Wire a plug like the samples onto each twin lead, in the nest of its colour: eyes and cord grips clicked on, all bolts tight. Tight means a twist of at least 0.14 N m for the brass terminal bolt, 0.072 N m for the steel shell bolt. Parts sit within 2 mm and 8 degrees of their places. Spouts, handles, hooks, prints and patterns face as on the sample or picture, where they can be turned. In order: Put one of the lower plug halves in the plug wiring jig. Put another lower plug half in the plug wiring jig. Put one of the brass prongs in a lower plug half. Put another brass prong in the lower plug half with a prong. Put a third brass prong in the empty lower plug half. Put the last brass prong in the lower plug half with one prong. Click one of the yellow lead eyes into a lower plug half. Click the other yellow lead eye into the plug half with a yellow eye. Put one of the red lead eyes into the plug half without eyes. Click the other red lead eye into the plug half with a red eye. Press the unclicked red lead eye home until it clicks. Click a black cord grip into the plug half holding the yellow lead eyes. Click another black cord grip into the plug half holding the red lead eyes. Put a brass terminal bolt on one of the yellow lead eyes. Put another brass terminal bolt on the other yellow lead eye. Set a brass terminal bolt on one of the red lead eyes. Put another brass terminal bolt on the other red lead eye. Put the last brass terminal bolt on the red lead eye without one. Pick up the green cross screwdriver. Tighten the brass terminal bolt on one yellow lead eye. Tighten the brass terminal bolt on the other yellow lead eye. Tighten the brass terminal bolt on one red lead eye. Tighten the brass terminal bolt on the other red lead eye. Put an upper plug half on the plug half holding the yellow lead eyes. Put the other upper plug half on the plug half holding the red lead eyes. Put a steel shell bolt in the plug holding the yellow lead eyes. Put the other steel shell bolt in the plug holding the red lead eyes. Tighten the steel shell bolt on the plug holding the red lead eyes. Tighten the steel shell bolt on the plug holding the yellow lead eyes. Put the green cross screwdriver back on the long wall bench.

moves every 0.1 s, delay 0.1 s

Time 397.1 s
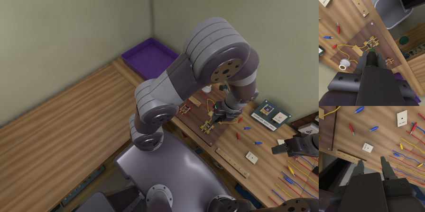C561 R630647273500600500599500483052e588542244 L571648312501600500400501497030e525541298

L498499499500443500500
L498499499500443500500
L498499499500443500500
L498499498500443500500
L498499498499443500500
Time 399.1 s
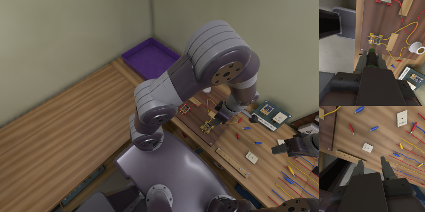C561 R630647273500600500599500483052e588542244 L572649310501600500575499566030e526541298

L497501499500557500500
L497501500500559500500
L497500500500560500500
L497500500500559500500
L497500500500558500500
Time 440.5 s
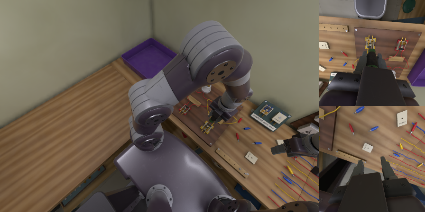C561 R631648273500600500599500483052e588544244 L569650314500600501439499579030e524542299

L498495500499488499500
L499495500499469500500
L499497500500452500500
L499498501500445500500
L498499500500444500500
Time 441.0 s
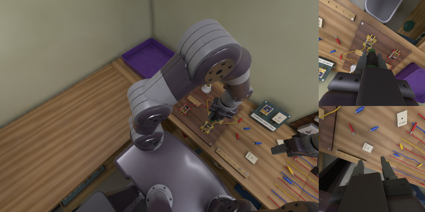C561 R630648273500600500599500483052e588544244 L568648314501600500406501535030e522542299

L498499500500443500500
L498499500500443500500
L498499500500443500500
L498500499500443500500
L498500499499443500500
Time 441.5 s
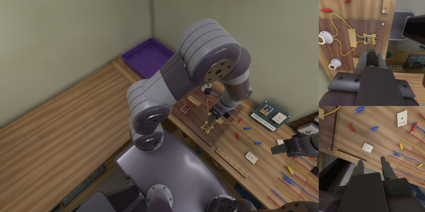C561 R630648273500600500599500483052e588544244 L568648314501600501425501434030e522542299

L498499499499442500500
L498499499500443500500
L498499499500443500500
L498499498500442499500
L499499498500443500500
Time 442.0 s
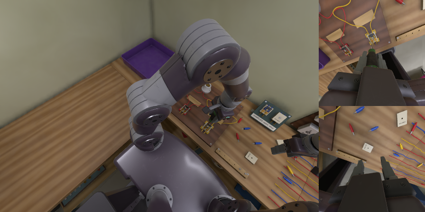C561 R630648273500600500599500483052e588544244 L567649314501600500525500403030e522541299

L499499498499443500500
L499499499499443499500
L500499499500443499500
L500499499500443500500
L500499499500444500500
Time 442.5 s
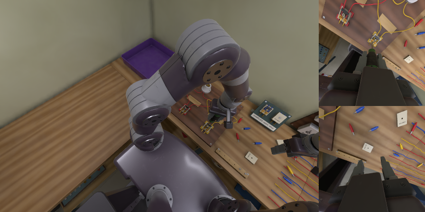C561 R630648273500600500599500483052e588544244 L568649313501600501598499478030e522541299

L500499499500443500500
L500499499500443500500
L500500500500446499500
L500503500500467499500
L499505500500493500500
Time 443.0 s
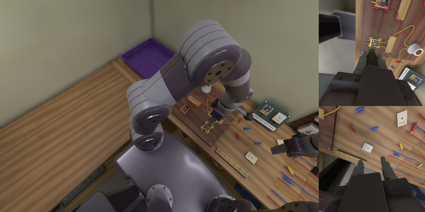C561 R630648273500600500599500483052e588544244 L568649313501600501570499572030e522542298

L498503500500523500500
L498502499500547500500
L498501499500557500500
L498501500500559500500
L498501500500559500500
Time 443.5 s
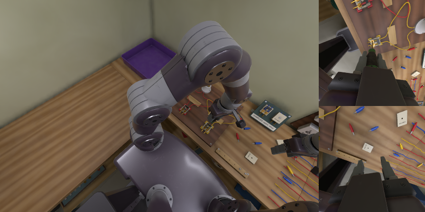C561 R631648273500600500599500483052e588544244 L568650313501600501599499514030e523542299

L498501500500559500500
L498501500500560500500
L498501501500559500500
L499501501500559500500
L499501500500559500500
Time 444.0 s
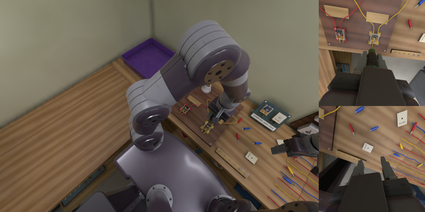C561 R631648273500600500599500483052e588544244 L568650314501600501557500418030e522542299

L499501500500559500500
L500501500500559500500
L500501500500559500500
L500501500500559500500
L500501500500560500500
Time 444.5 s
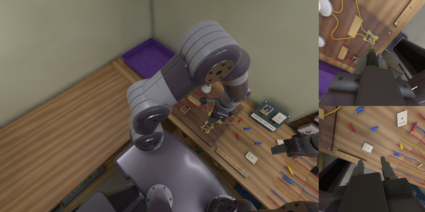C561 R631648273500600500599500483052e588544244 L568650314501600501452501413030e523542299

L500501500500560500500
L500501499500559500500
L500501499500559500500
L500501499500560500500
L499501499500559500500
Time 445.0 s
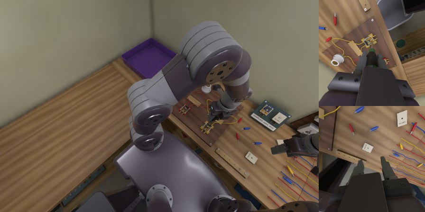C561 R631648273500600500599500483052e588544244 L569650315500600501400500506030e523543299

L499501499500559500500
L499501498500554500500
L499501499500535500500
hold
hold
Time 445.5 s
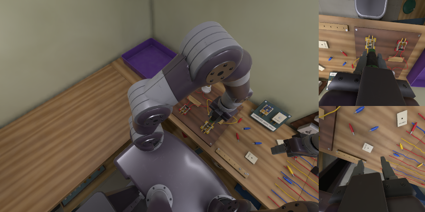C561 R631648273500600500599500483052e588544244 L569650314500600501439500579030e524543299

L499501499500501499500
hold
hold
L499498500500496500500
L499495500499488500500
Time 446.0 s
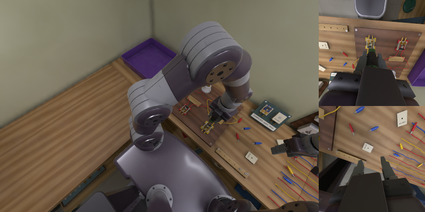C561 R631648273500600500599500483052e588544244 L569650314501600501438500579030e523543299

L499495500499470499500
L498497500500453500500
L497498500500445500500
L498499500500443500500
L498499500500443500500
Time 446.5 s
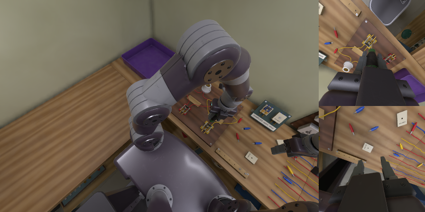C561 R630648273500600500599500483052e588544244 L568649314501600500401501515030e522542299

L498499500500443500500
L498499500500443500500
L498499500499443500500
L498499499499443500500
L498499499500443500500
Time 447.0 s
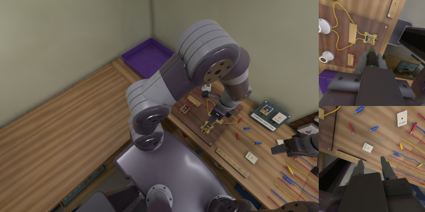C561 R630648273500600500599500483052e588544244 L568649314501600500442500419030e522542299

L498499499500443500500
L499499499500443500500
L499499498500443500500
L499499498500443499500
L499499499500443499500
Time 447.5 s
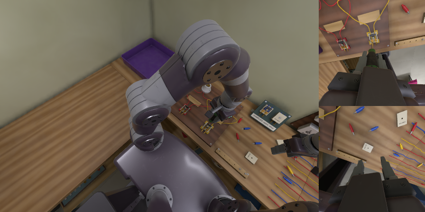C561 R630648273500600500599500483052e588544244 L567649314501600501546500411030e522542299

L499499499499443500500
L500499498499443500500
L500499499500443499500
L500499499500443499500
L500499499500443500500
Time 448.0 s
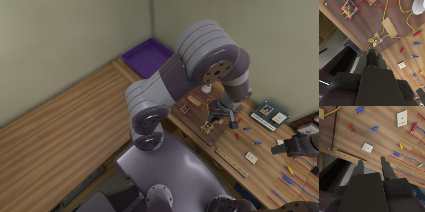C561 R630648273500600500599500483052e588544244 L568649313501600501600499500030e521542298

L500500500500443500500
L500500500500447500500
L500502500500467499500
L499505499500493499500
L498504499500523500500
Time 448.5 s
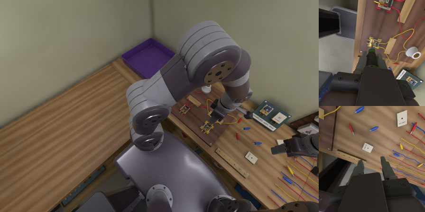C561 R630648273500600500599500483052e588544244 L568650313501600501568499573030e522542299

L498502499500547500500
L498501500500556500500
L498501500500559500500
L498501500500559500500
L498501500500560500500
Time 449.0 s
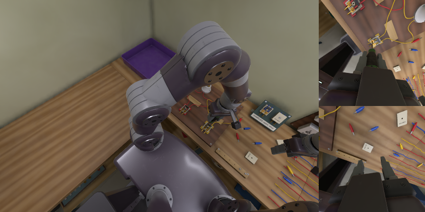C561 R631648273500600500599500483052e588544244 L568650314501600501600499492030e523542299

L498501500500559500500
L499501500500559500500
L499501500500559500500
L499501500500560500500
L499501500500559500500
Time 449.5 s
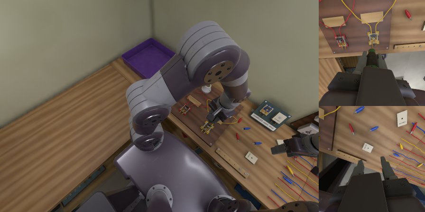C561 R631648273500600500599500483052e588544244 L568650314501600501537500407030e522542299

L499501500500559500500
L499501500500559500500
L500501500500559500500
L500501500500559500500
L500501500500559500500
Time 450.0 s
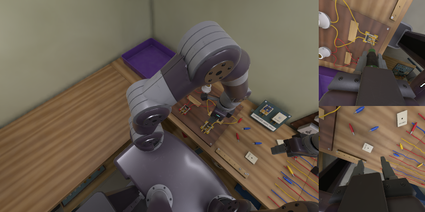C561 R631648273500600500599500483052e588544244 L568650315501600501433501426030e523542299

L500501499500559500500
L500501499500559500500
L499501499500559500500
L499501499500559500500
L499501498500560500500
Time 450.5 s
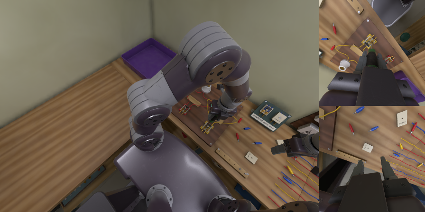C561 R631648273500600500599500483052e588544244 L569650314501600501404500527030e523543299

L499501498500556500500
L499501499500534500500
L499501499499513500500
hold
hold
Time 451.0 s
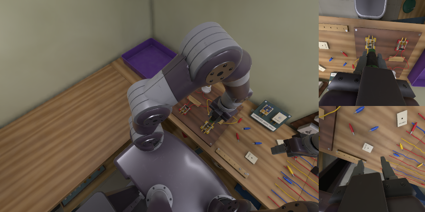C561 R631648273500600500599500483052e588544244 L569650314500600501439500580030e523543299

L498498499500496499500
L498495499500488499500
L499495500500470500500
L499497501499452500500
L498498501499445500500
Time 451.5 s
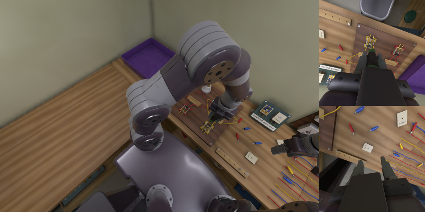C561 R630648273500600500599500483052e588544244 L569649314501600501416500555030e522542299

L498499500500443500500
L498499500500443500500
L498499500500443500500
L498499500500442500500
L498499499500443500500
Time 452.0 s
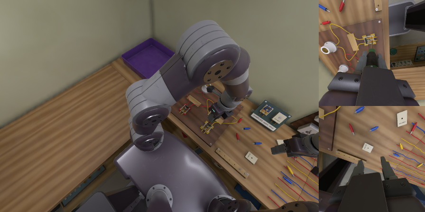C561 R630648273500600500599500483052e588544244 L568649314501600500413501451030e522542299

L498499499499443500500
L498499499499443500500
L498499499500443500500
L498500498500443500500
L498500498500443500500
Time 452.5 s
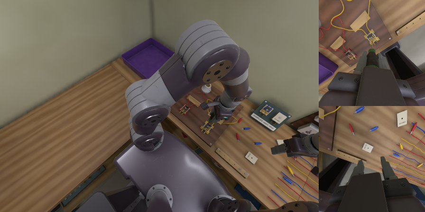C561 R630648273500600500599500483052e588544244 L568649314501600501503500400030e522542299

L499499499500443500500
L499499499499443499500
L500499498499443499500
L500499498500442500500
L500499499500443500500
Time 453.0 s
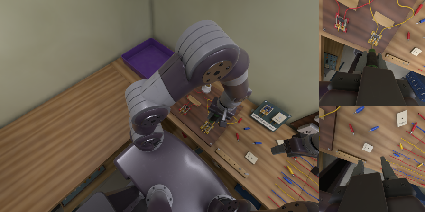C561 R630648273500600500599500483052e588544244 L568649313501600500590499457030e521542299

L500499499500443499500
L500499500500443499500
L500499500500443500500
L500500500500447500500
L499503499500468500500
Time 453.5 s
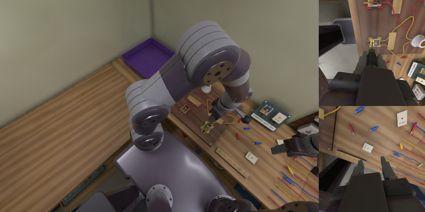C561 R630648273500600500599500483052e588544244 L568649313501600501580499560030e522542298

L499505499500493500500
L498503500500523500500
L498502500500546499500
L498501500500556500500
L498501500500559500500
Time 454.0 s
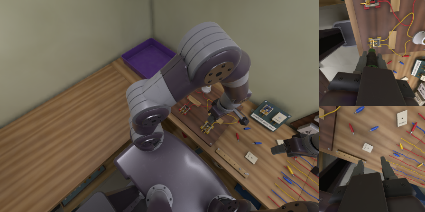C561 R631648273500600500599500483052e588544244 L568650313501600501593499536030e523543299

L498501500500559500500
L498501500500559500500
L498501500500559500500
L499501500500559500500
L499501501500559500500
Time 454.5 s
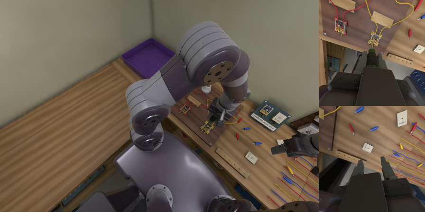C561 R631648273500600500599500483052e588544244 L568650314501600501573500432030e522542299

L499501501500559500500
L499501500500560500500
L499501500500559500500
L500501500500558500500
L500501500500559500500
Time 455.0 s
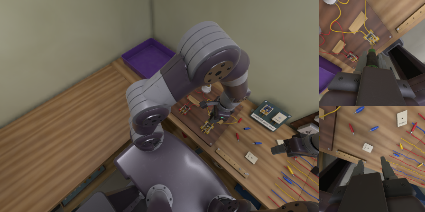C561 R631648273500600500599500483052e588544244 L568650314501600501472501404030e523543299

L500501500500560500500
L500501500500559500500
L500501500500559500500
L500501499500559500500
L500501499500559499500
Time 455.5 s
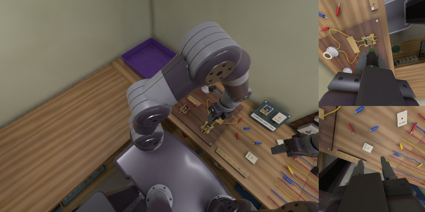C561 R631648273500600500599500483052e588544244 L568650315500600500401500483030e523543300

L499501499500559499500
L500501499500559500500
L500501498500555500500
L499501499500535500500
hold
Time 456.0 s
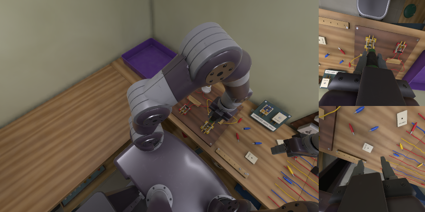C561 R631648273500600500599500483052e588544244 L569650314500600501435500576030e523543299

hold
hold
L499498499500496499500
L499495500500489499500
L499494500500470500500
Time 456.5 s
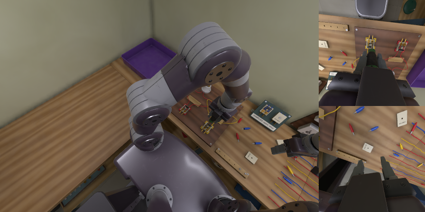C561 R630648273500600500599500483052e588544244 L569650314501600501435500576030e523543299

L498496500499452500500
L498499500500445500500
L498500501500444500500
L498499500500443500500
L498499500500443500500
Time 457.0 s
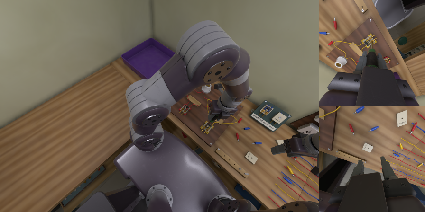C561 R630648273500600500599500483052e588544244 L568649314501600500400501493030e522542299

L498499500500442500500
L498499499499443500500
L498499499499443500500
L498499499500443500500
L498499499500443500500
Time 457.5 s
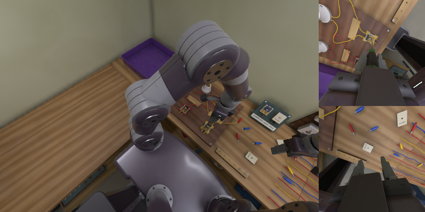C561 R630648273500600500599500483052e588544244 L568649314501600500461500408030e522542299

L498499498500443500500
L499500498500443500500
L499500499500443499500
L499499499500443499500
L499499498499442500500
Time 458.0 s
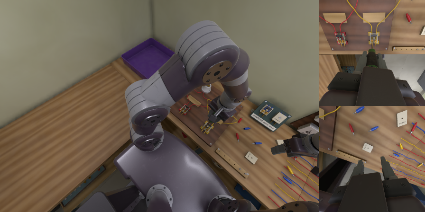C561 R630648273500600500599500483052e588544244 L567649314501600501563500423030e521542299

L500499498499442500500
L500499499500443499500
L500499499500443499500
L500499499500443500500
L500499500500443500500
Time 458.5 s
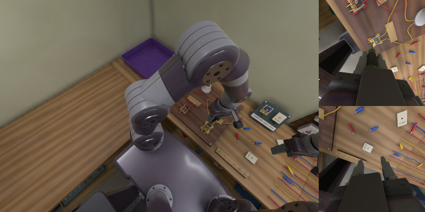C561 R630648273500600500599500483052e588544244 L568649313501600501598499522030e522542298

L500500500500447500500
L500502500500467499500
L499505500500493499500
L498503500500523500500
L498502499500546500500
